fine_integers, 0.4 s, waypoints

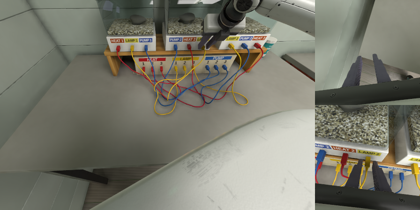R 529 -481 179, 59 -27 -76, -41 -91 0, 27. L 416 379 215, 38 0 -93, 0 -100 0, 30. Base. Head -27 51. Camera 138 -35 416, 56 -29 -78, -45 -89 0
52929,-48099,17916,27550,-5955,10208,2742,41586,37948,21539,-30808,13,-6036,3042,0,0,0,-4716,8910

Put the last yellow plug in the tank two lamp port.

52219,-47716,19130,27552,-5952,10207,3042,41586,37948,21537,-30808,13,-6035,3042,-14,7,-1,-4711,8910
